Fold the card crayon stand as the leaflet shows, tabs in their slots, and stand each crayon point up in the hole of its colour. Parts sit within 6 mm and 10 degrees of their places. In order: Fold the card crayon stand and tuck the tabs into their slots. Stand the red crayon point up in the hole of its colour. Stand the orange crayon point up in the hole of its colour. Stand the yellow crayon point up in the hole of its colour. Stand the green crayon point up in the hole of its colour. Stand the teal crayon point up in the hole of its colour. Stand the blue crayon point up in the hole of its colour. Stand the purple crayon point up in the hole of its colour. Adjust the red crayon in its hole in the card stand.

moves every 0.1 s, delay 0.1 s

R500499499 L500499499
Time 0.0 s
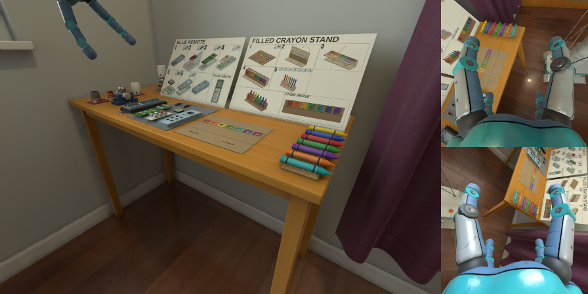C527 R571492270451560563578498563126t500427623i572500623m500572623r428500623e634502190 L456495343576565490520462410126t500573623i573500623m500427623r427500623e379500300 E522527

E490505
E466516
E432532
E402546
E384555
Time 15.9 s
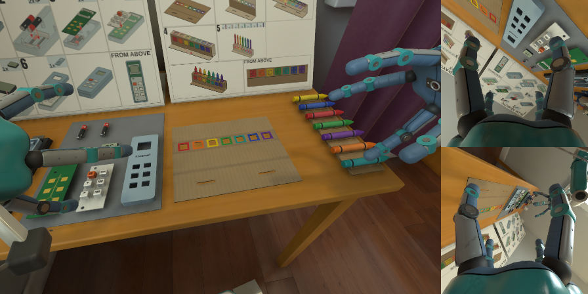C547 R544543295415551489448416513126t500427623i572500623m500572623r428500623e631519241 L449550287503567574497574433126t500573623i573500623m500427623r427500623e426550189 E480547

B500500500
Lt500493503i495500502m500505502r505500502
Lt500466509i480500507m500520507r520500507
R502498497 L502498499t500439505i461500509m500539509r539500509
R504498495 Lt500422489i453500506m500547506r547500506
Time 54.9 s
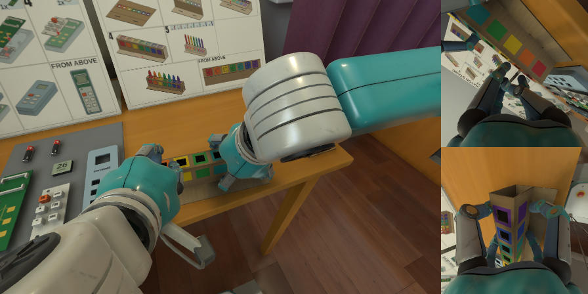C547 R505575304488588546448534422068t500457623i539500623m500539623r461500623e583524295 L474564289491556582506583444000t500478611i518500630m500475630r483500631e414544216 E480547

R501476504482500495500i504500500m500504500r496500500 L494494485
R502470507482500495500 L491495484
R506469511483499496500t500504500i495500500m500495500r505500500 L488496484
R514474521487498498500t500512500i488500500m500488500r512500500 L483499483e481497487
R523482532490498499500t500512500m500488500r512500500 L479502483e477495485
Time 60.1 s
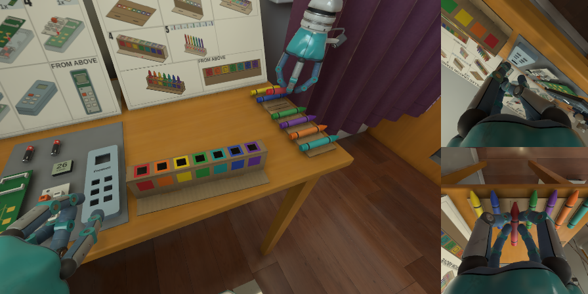C547 R543566356487599495458490410017t500486623i516500622m500516622r485500622e597503305 L453565270491556583506583445000t500478611i518500630m500475630r483500631e391537197 E480547

R500499499
R496496495504497500500
R490492490510492500500
R483486483517485500500
R476481477523479500500
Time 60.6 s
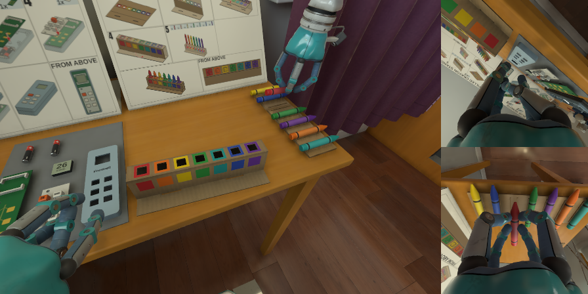C547 R540565354487599502464497407017t500485622i516500622m500516622r485500622e600503303 L453565270491556583506583445000t500478611i518500630m500475630r483500631e391537197 E480547

R470479471528476500500
R466478468530473501500t500507497i492500496m500489495r510500496
R464479465531472501500t500508497i490500496m500488495r511500495
R463481465532472501500t500508496m500488494
R460485464532472501500
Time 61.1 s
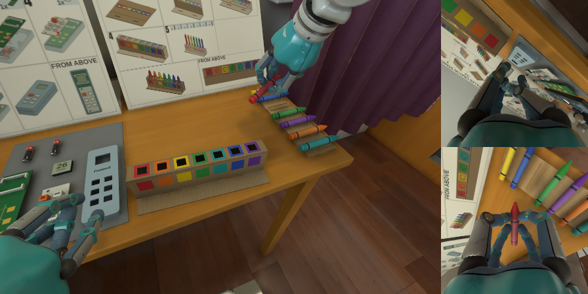C547 R524554340477587544508547412017t500486622i516500622m500516623r485500622e606503300 L453565270491556583506583445000t500478611i518500630m500475630r483500631e391537197 E480547

R459487463532472501500i490500495r512500494
R459488462532472501500
R459489463532473501500
R459491464532473501500
R459494465532473500500
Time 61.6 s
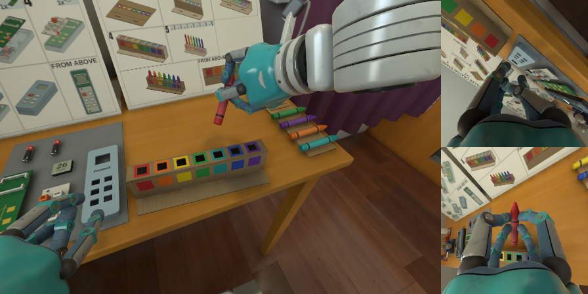C547 R500547320446552566542585468016t500486622i516500622m500516623r485500622e600514296 L453565270491556583506583445000t500478611i518500630m500475630r483500631e391537197 E480547

R460498466531474500500
R461500465530474501500
R463502467529475501500
R465503470526477500500
R472504477520482500500
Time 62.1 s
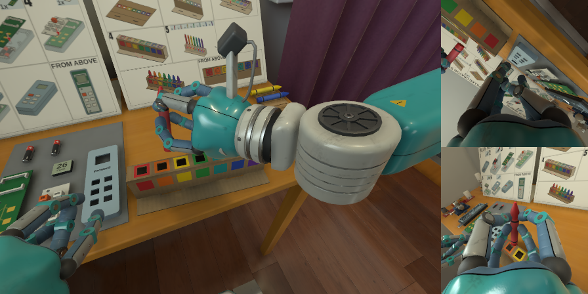C547 R479546303418519554542584534016t500486622i516500622m500516623r485500622e590522295 L453565270491556583506583445000t500478611i518500630m500475630r483500631e391537197 E480547

R481504484514487500500
R491504491508493500500t500505498i494500497m499492496r508500496
R497503497m499492496
Rm499492496
Rm499491496
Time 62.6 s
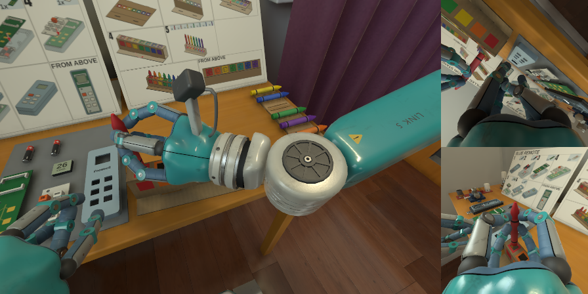C547 R468549293406507535529569566017t500486623i516500622m500516623r485500622e583524295 L453565270491556583506583445000t500478611i518500630m500475630r483500631e391537197 E480547

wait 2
Rm499491496
Rm499491496
Rm499491496
Rm499491496
Rm499491496
R501501499m499491496
R501504499m499491496
R500505499m499492496
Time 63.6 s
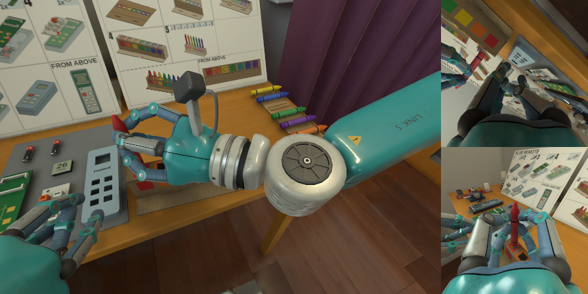C547 R468550293407507535530569566017t500486623i516500622m500516622r485500622e584524295 L453565270491556583506583445000t500478611i518500630m500475630r483500631e391537197 E480547

R499505500m499492496
R499505500m499491496
R498505500m499491496
R499506500m499492496
R500505499m499492496
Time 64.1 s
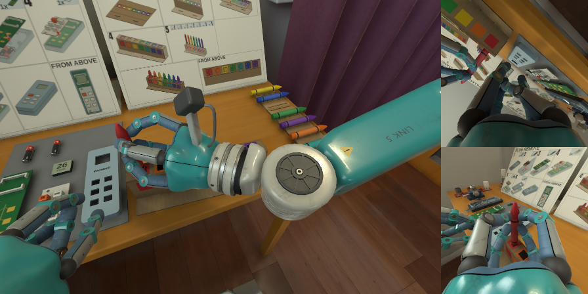C547 R467553293407507535530569566017t500486623i516500622m500516622r485500622e583526294 L453565270491556583506583445000t500478611i518500630m500475630r483500631e391537197 E480547

R501502499m499492496
Rm499492496
Rm499492496
Rm499492496
R500500500m499492496
R500502500m499492496
